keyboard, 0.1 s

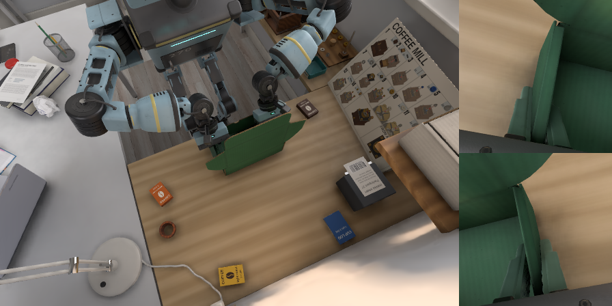R -82 780 325, 22 84 -49, -92 1 -39, 13. L 121 794 417, 21 85 -48, -91 -1 -42, 9. Base. Camera 816, -5 91 40, 100 6 0

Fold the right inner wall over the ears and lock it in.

R> a1 f7 s1 x4 L> x4
